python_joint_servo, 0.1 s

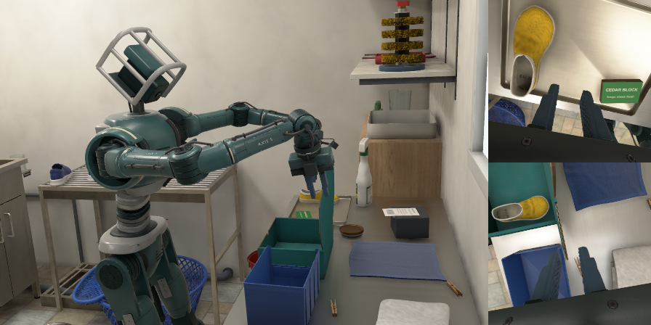R joints 94 29 -75 58 92 -90 -62, 627 -190 1166, 16 25 -95, 99 1 17, 25. L joints 96 59 -109 64 98 -80 4, 518 490 1012, -1 1 -100, 2 -100 -1, 28. Torso joints 486. Base. Camera 805 -1575 1598, -26 94 -24, 97 25 -6
right.servo_j([1.635, 0.506, -1.310, 1.007, 1.609, -1.579, -1.091])
right.gripper.move(0.025)
left.servo_j([1.679, 1.031, -1.904, 1.112, 1.719, -1.395, 0.075])
left.gripper.move(0.028)
torso.move(0.486)
base.move(0.000, 0.000, 0.000)

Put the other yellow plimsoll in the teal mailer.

right.servo_j([1.634, 0.507, -1.310, 1.008, 1.609, -1.578, -1.090])
left.servo_j([1.674, 1.036, -1.899, 1.090, 1.720, -1.397, 0.045])
left.gripper.move(0.063)
